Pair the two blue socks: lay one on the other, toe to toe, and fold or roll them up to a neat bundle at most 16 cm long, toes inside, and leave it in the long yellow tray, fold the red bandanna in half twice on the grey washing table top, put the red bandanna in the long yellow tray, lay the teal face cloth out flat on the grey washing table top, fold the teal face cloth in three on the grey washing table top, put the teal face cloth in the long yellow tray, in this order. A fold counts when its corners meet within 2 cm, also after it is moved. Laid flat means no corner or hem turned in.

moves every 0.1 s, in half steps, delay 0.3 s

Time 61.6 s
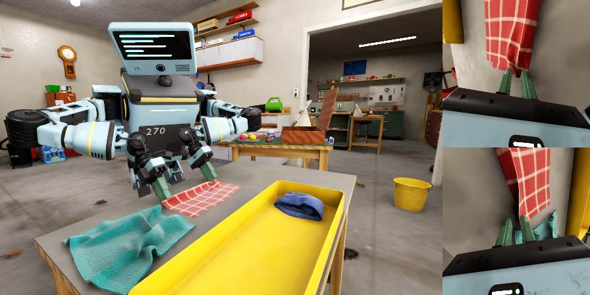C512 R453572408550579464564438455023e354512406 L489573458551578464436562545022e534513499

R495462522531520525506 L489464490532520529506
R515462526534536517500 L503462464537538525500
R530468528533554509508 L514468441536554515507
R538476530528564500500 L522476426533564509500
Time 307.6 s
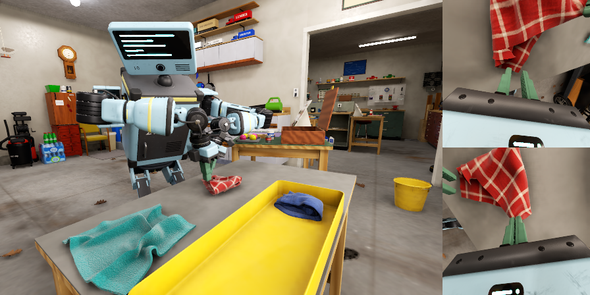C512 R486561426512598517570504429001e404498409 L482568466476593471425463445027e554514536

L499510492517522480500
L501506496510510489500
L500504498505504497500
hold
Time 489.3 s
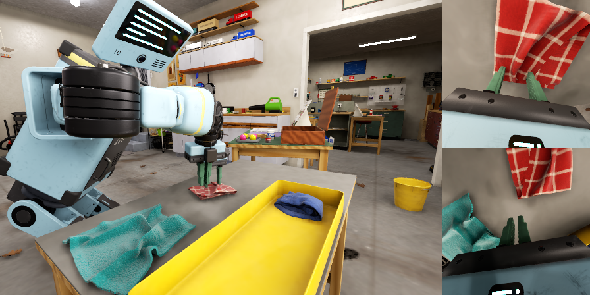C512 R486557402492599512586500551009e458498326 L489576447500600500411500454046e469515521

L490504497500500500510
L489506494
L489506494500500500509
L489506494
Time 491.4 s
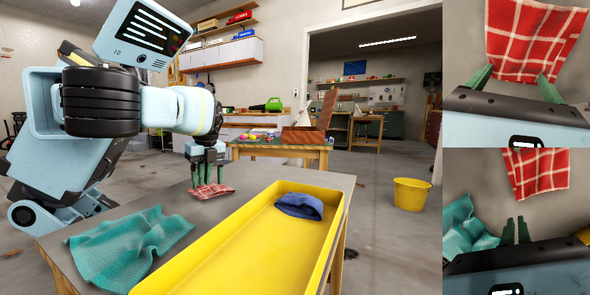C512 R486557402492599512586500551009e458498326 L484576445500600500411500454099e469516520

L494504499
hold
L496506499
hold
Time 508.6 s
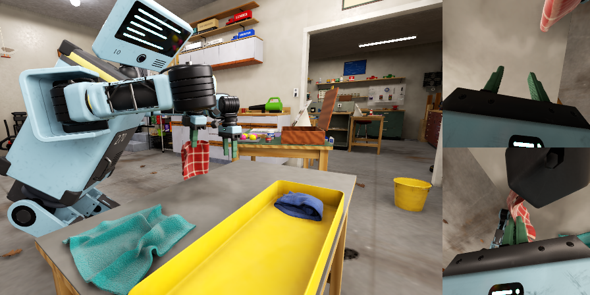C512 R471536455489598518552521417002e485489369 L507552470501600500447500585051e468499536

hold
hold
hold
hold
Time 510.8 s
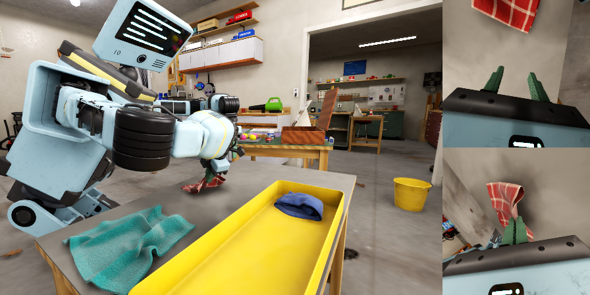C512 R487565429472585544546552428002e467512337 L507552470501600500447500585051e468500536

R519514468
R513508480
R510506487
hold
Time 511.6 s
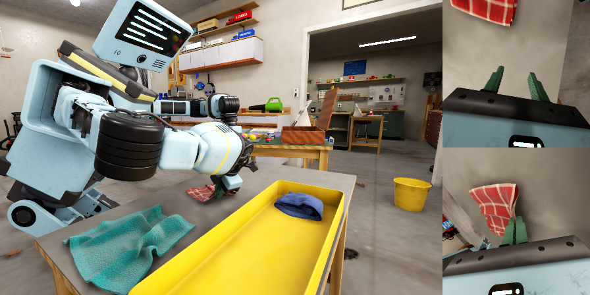C512 R495573417472585545545553428002e463514333 L507552470501600500447500585051e468500536

hold
hold
R502498500500500500510
R502498500498500500514
R502496498498500498500
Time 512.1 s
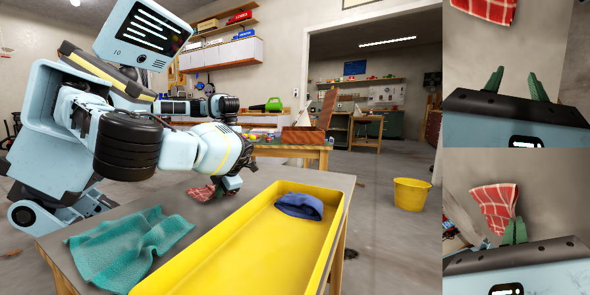C512 R495573416472585545545553429002e463515333 L507552470501600500447500585051e468500536

R503494494496500497506
R508494485491500495500
R513492478485500492500
R516484472480500487500
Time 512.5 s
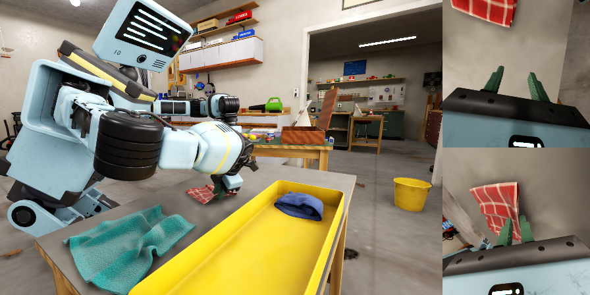C512 R495572416472585544546552428022e463514333 L507552470501600500447500585051e468500536

R515472476474500482500 L500500498500500500491
R505460493473500478500e512464504 L495504491497500504500
R494452513474502472500e517462510 L488510482495500507472
R483458538482504467500e518472515 L480518469492500511500
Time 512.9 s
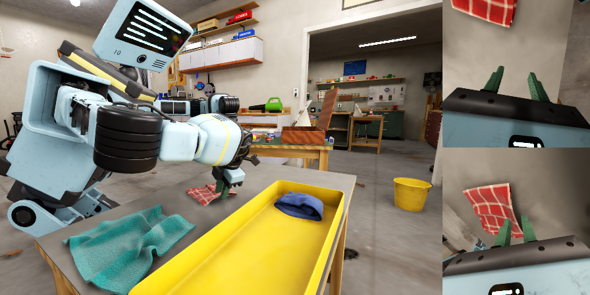C512 R498569411480592533549539422022e463511332 L507552470501600500447500585051e468500536

R472472557491504466497 L474522456492500515479
R457486559496502469500 L469526447489500519500
R445494549498502471500 L467526445487500518491e505524466
R433502533499502478500 L467526445487500518500e502524468
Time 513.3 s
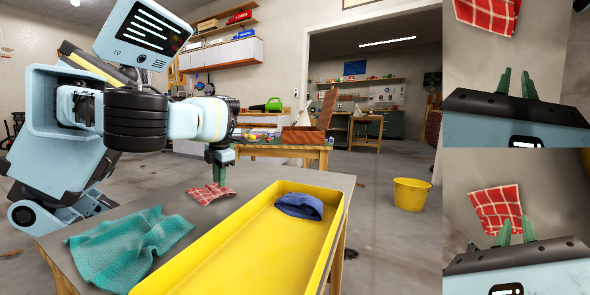C512 R497561414498598519553517417022e466504334 L505554466496600497447500585023e469502534

R429504518501502482500 L468524451489500519500e500526470
R442504508500500488500 L477518462492500513500
R463504503499500494500 L487510476495500507500
R482502501 L493504489495500503500
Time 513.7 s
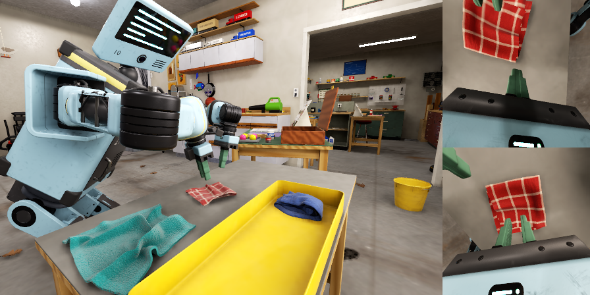C512 R484559425521596517553503416019e470505339 L497560453480597487447500585000e469507527

R492502503500500500500 L497504495498500502500
hold
R500500500
hold
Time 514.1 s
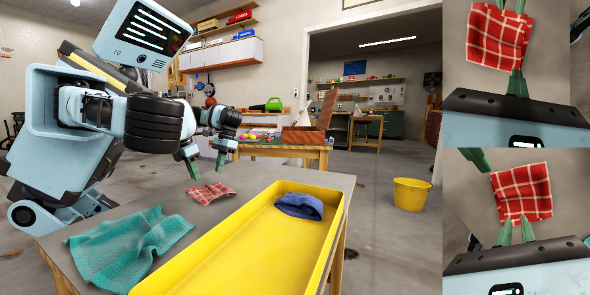C512 R476560426526595516553500415019e471506340 L495562448475595484447500585000e469511523

hold
R513498508502494500500 L505496505498504498500
R528496518502486500493 L513494510495510495500
R544494532502474500500 L524490517491520491500
R552492544504462499493 L533488527488530484500
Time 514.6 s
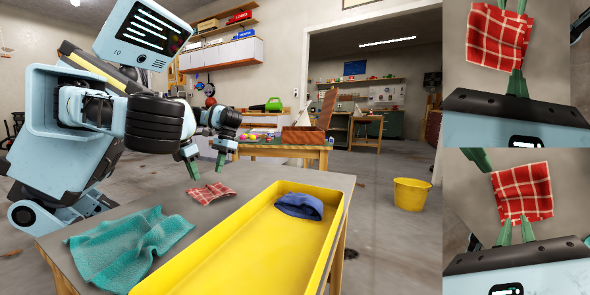C512 R476560426526595517554500416019e471506341 L495562448475595484447501585000e469511523

R546492547508448497500e509492511 L545488537485540478500
R534494545511436495495e505492507 L553490542484548471500
R530500543511430493500e505500509 L558494545484552469500
R530506543513430492500e505508509 L558500547486554470500
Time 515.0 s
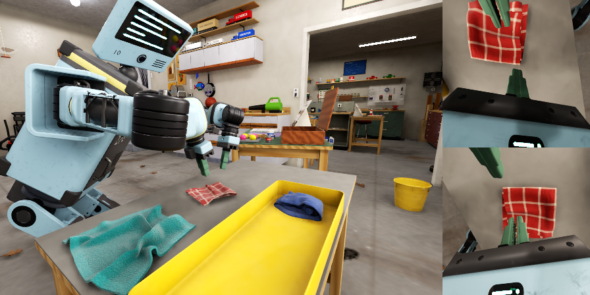C512 R486559434521595525572502430005e473506343 L501560453481596481464511592000e469510527

R526508534511446491500 L547504537489542474500
R519508523509464493500 L531504523492528483500
R510504512505482497500 L515502510495514491500
hold
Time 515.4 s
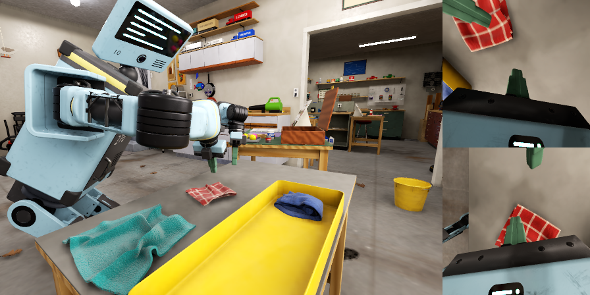C512 R493559443509591540596502474000e474505345 L513559463493597475505525597000e467510534

R500500500500500498500
R500500500
hold
hold
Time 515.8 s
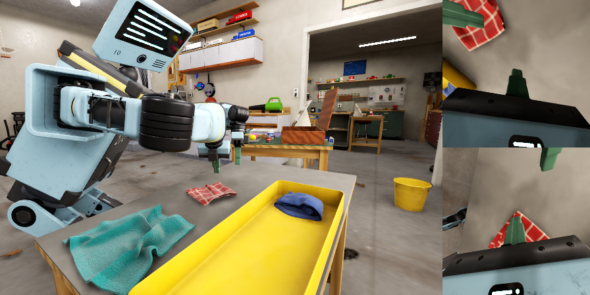C512 R495560445506590543599500485000e475507346 L516560465496596472515528595000e467510537

B500502497
B499505491
B499510485
B499514479
B499518474
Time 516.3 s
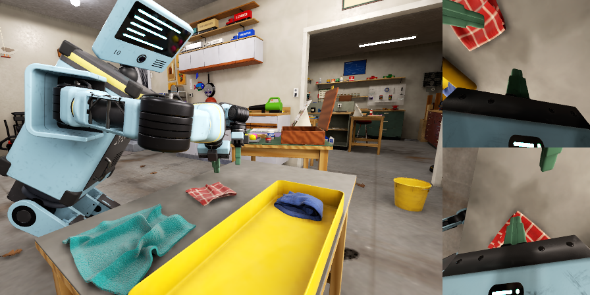C512 R494560445507590544599500484000e475507346 L516560464496596473515528595000e467510537

B498521468
B498524463
B498527458
B498530454
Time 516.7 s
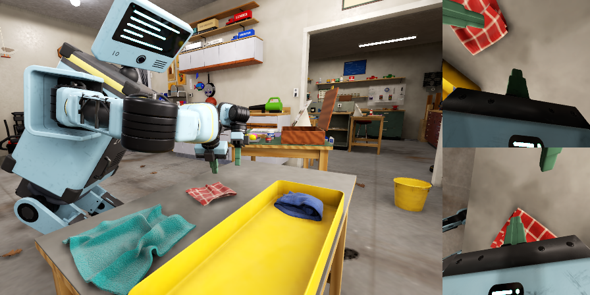C512 R493560443510590543597500478000e467507346 L515560461494596473522528594000e471510537

B498532450
B498535447
B499536445
B499537443
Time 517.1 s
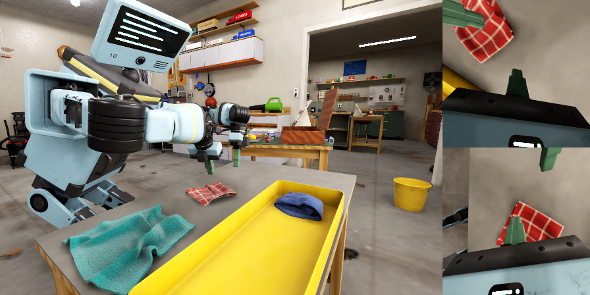C512 R489560440516590541594500465000e451507347 L513560455491596474534528590000e479510536

B498538442
L500500500 B498539440
B498539440
B498538442
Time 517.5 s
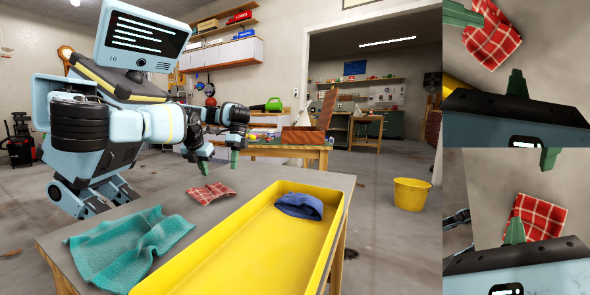C512 R484560437522590538588500452000e431507351 L510560448487596476546528584000e490510533

B498537443
B498535445
B498534448
B498532451
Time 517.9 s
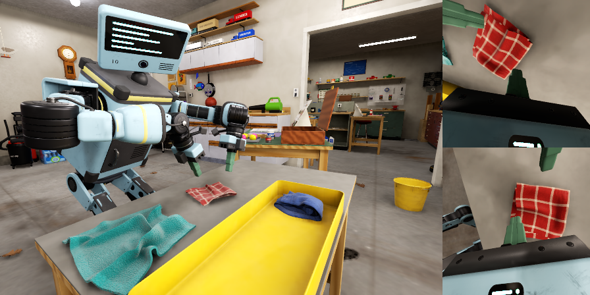C512 R477560435529590533576500435000e410507359 L505560440483596479562528573000e500510528

B499530454
R500500500 B499527459
B498524464
B498520469
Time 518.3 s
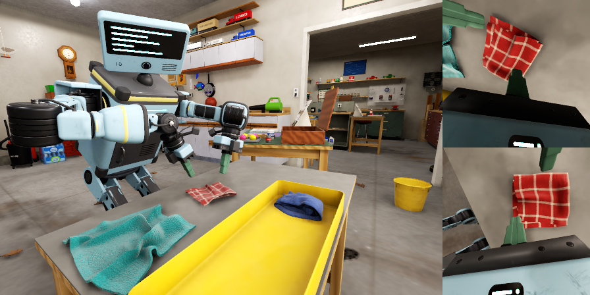C512 R471560433534590528565500424000e393507370 L499560434479596482573528562000e509510522

B499516474
B499513479
B499509486
B499505492
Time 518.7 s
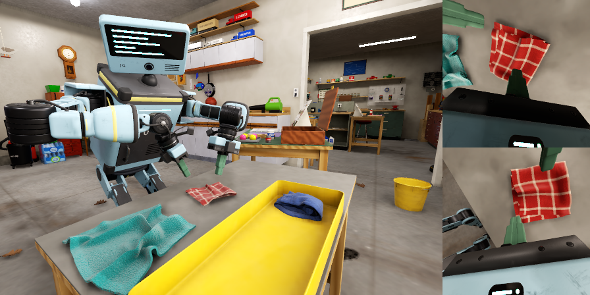C512 R467560433537590525557500418000e382507379 L495560431478596484579528554000e515510517

hold
hold
hold
hold
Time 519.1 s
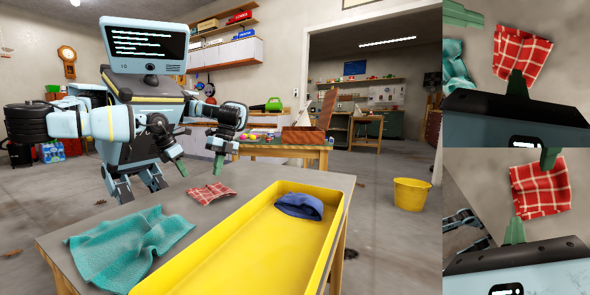C512 R466560433537590523553500415000e378507383 L494560430477596485581528551000e517510514

R504508503 L496506499
R505518505 L492514499
R509532509 L486526498
R512542512 L482532496500502500500
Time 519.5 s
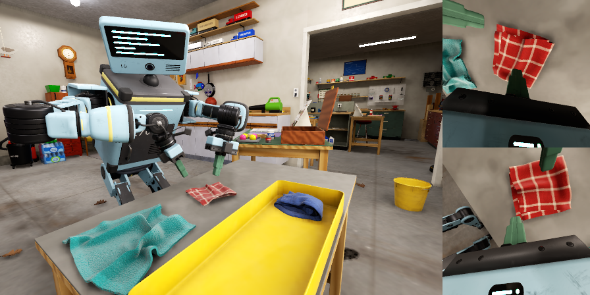C512 R466560433537590523553500415000e378507383 L494560430477596485581528551000e516510514

R512544512500502500500 L482534496
R509538507 L486530496
R505530505 L490524497
R502524502 L494518497
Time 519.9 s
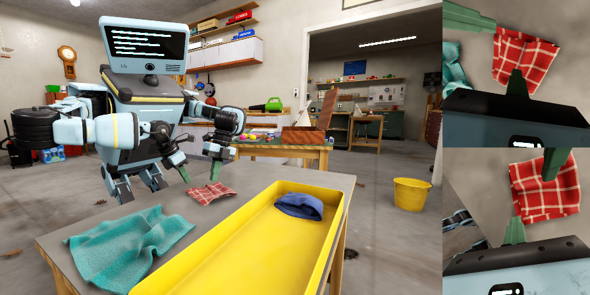C512 R468567435537590523553500415000e380510384 L491566429477596485582528551000e515513513

R500518500 L498512498
R500510500 L498508500
R500504500
hold
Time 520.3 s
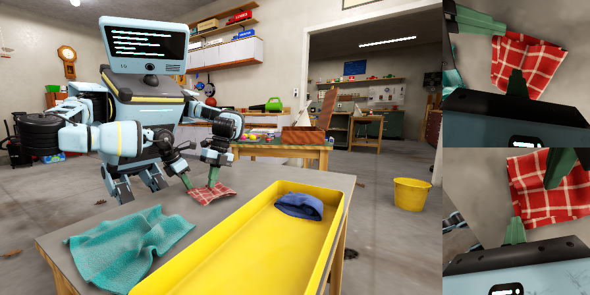C512 R469573436537590523553500415000e382514385 L489570428477596485582528551000e514516512

hold
hold
hold
R500506500
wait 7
L500504498
L500510498
L500516500
L500518500
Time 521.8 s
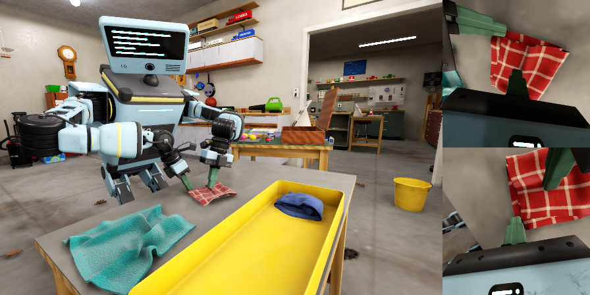C512 R469574436538590523553500415000e382515385 L489571428477596485582528551000e514517512

L502516500
L500512500
hold
hold
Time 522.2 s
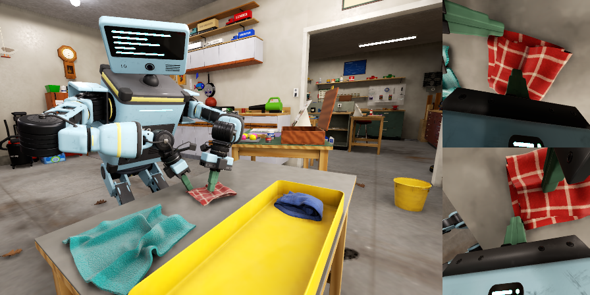C512 R469574436538590523553500415000e382515385 L489574428477596485582528551000e513518512

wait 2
L502500498
hold
L500500498
hold
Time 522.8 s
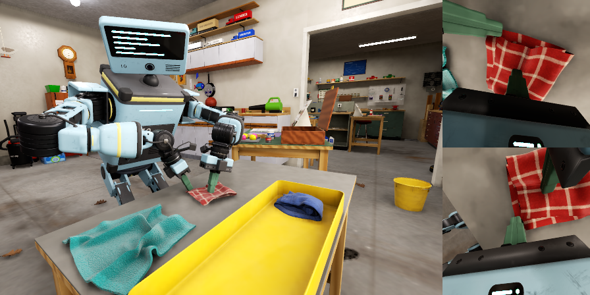C512 R469574436538590523553500415000e382515385 L489575428477596485582528551000e513519512

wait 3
L500502500
L500504500
hold
L500504498
hold
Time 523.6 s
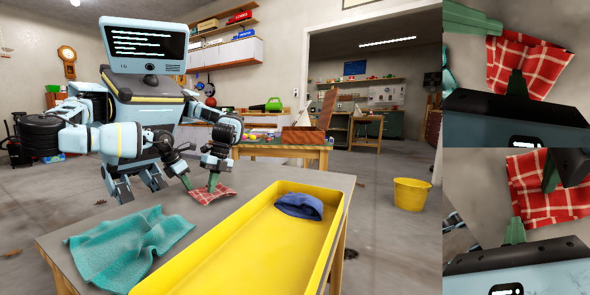C512 R469574436538590523553500415000e382515385 L489575428477596485582528551000e513519512

L504502503
L509502505
L517504508
R500506500500500502500 L524506514
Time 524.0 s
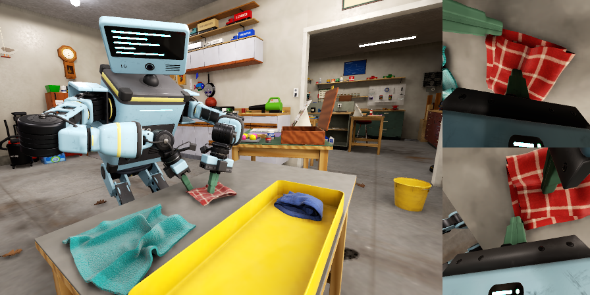C512 R469574436538590523553500415000e382515385 L489576428477596485582528551000e513519512

L530506518502500500500
L532508519
L534510519
L535512521
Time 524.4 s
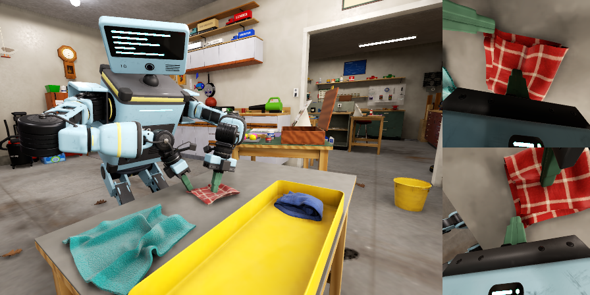C512 R469574436538590523553500415000e382515385 L492576430477596485582528550000e514519514

L535512523
L535514523
L535514521
R500508500 L535514521
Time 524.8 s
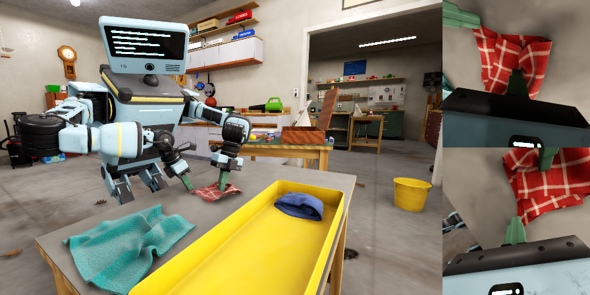C512 R469574436538590523553500415000e382515385 L499576434476596485582528550000e517519518

L531514521
L526514518
L518514513
hold
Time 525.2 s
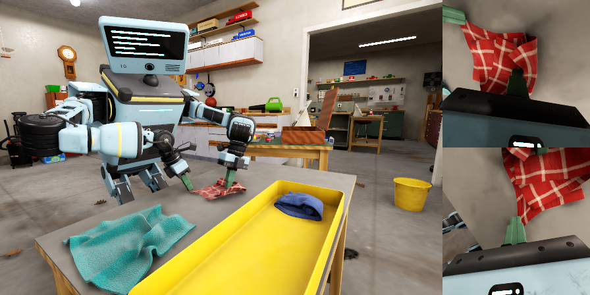C512 R469574436538590523553499415000e382515385 L505576438476596485582528550000e519519522

hold
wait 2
L505508505
L505500505
L504486503503498496500
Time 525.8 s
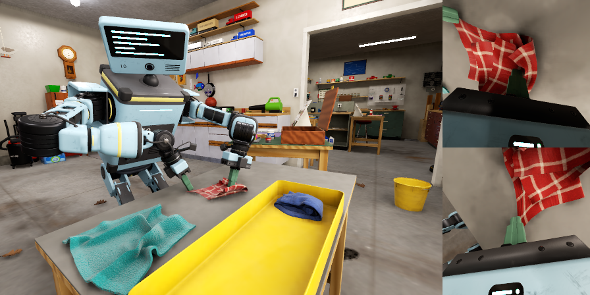C512 R469574436538590523553499415000e382515385 L507576439476596485582528550000e520519524

L500470498505494495510
R498506500 L497456495507488495509
L495448495509480493516
L493444495513472492500
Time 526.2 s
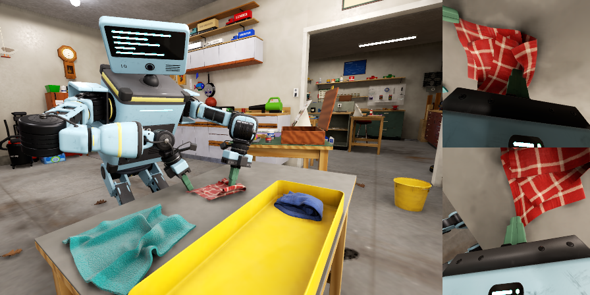C512 R469574436538590523553500415000e382515385 L508573440478597486581526552000e520519525

L491446495513468492504
L492460497509474493500
L496476499506484497500
R500508500 L498488498e499484494
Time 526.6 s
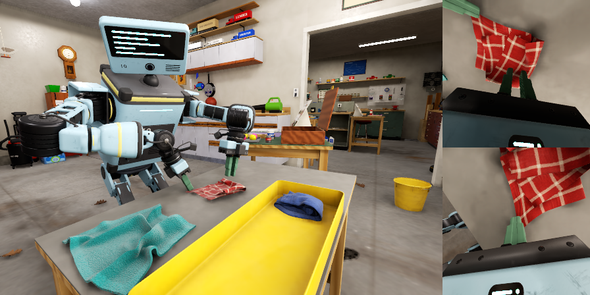C512 R469574436538590523553500415000e382515385 L506562439485598491572517567020e520512521

L500496498502498500500
hold
R498506500
L500500500
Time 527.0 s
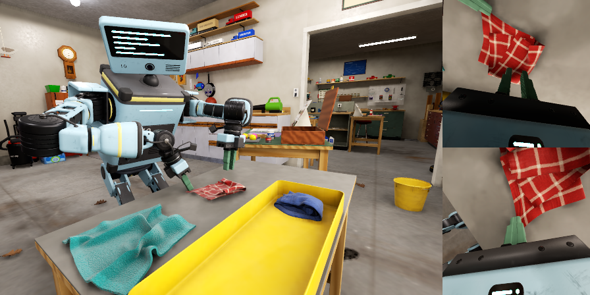C512 R469574436538590523553500415000e382515385 L505557438488599493565513575020e520508519

hold
R498508500
hold
R498502500 L500502498500492498500
R496494499500500502500 L501500496503478496500
R493480495499500504500 L499500492507458495503
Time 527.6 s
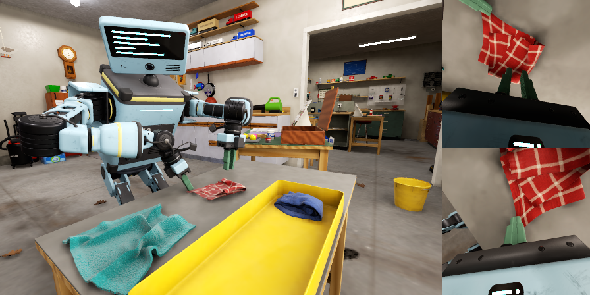C512 R469574436538590523553500415000e382515385 L505557438488599493565513575020e520507518

R491462491497500506500 L500498488511432491500
R489452478495498509510 L498500488514416490503
R486452458492496513500 L500500486511406491500
R483456435488494516524 L500500486507402495500e484492473
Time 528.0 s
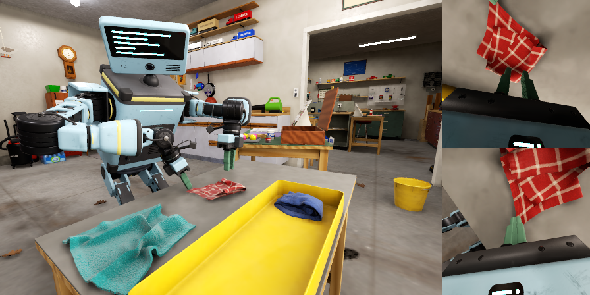C512 R468571435536591522553500415000e382514385 L506557437493600495546508589023e519507517

R481464419485494518500 L498500486504400499500e487494480
R479470408485492522512 L498502486502400498505
R477476406485492524500e502466498 L498504484500402500500
R479478404483492524504e502466498 L500502484500400500500
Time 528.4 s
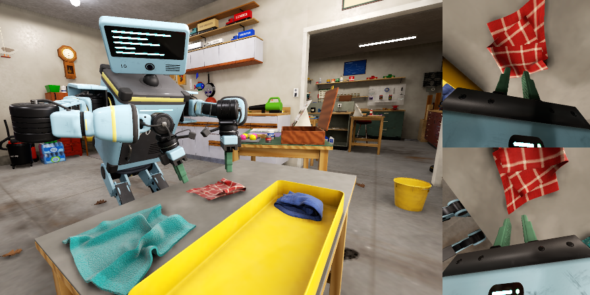C512 R465561424526595516555499417024e381506383 L505557434500600500477500597025e515506511

R479484408485492522500e510474501 L500502486500400500500
R483490423487494518500e508482501 L498504486500400500505
R487494446490496513500 L498502484498402500500
R492498469493496509500 L498506486500402500500
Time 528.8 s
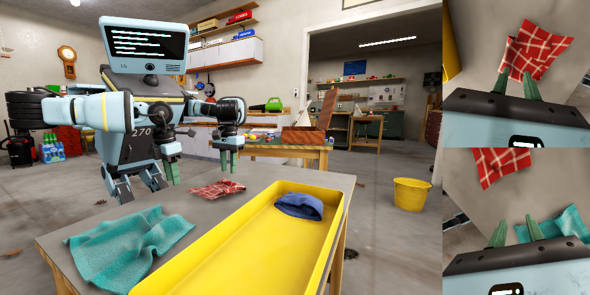C512 R460556404508599506560500420040e381499383 L505557431500600501417500556030e512506507

L500504486500400500500
R500502498 L498504486500400500504e486502484
L500504486500400500500e488500486
R500500500 L500504484500400500503e486502486
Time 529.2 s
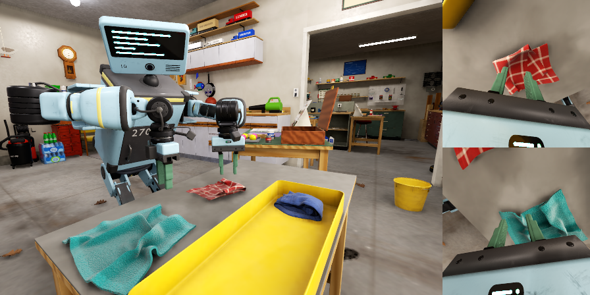C512 R458555393499600500563501422040e382496383 L505558428500600501401500485035e510508504

L500506484500400500500e484506486
L500504484498400498500e484506486
L498506486498400498500e486506488
L498506486500400500505e484504486
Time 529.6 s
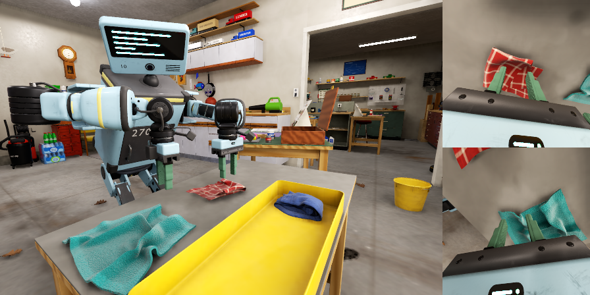C512 R458555393499600500563500422040e382496383 L505559424500600501438501422042e506509501

L498506486500402500500e482504485
R500500500 L500506486500404500500e482504485
L500506486498408500500e484506486
L500506488498422500503e487504490
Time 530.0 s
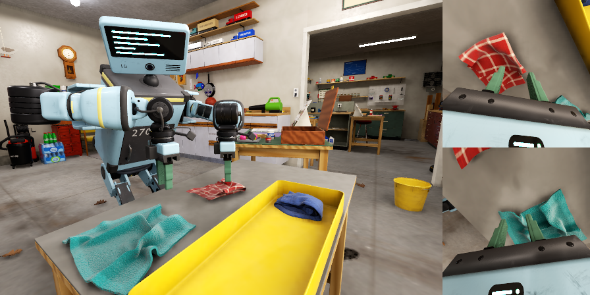C512 R458555393499600500563500422040e382496383 L505560421500600501508501400047e503510498

L499504492500446500500
L501502496500470500500
L500502498500486500500
hold
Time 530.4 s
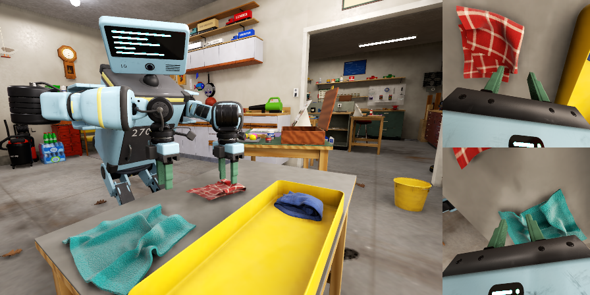C512 R458555393499600500563500422040e382496383 L505561418500600500565500424050e499511495

hold
hold
L496508501
L492520501
L490532503
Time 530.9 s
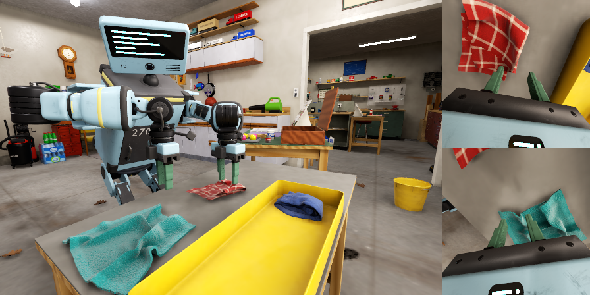C512 R458555393499600500563500422040e382496383 L505562418500600501572500431050e498511494

L488538502498500500497
L492538503
L495534503500500500495
L497528504
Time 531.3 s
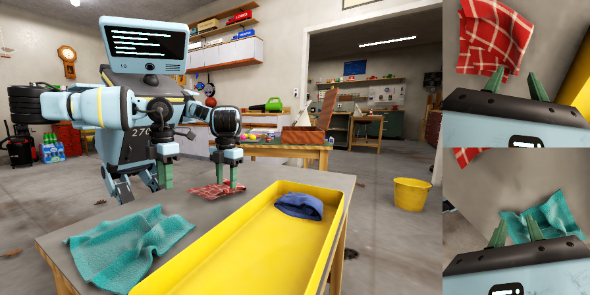C512 R458555393499600500563500422040e382496383 L503567418500600500572500430050e498513495

L498520502
hold
hold
L498500500500500500490
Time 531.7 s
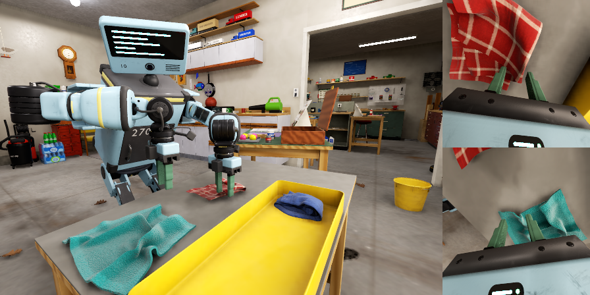C512 R458555393499600500563500422040e382496383 L502574419500600500572500430042e497518496

hold
hold
L500500500500500500490
hold
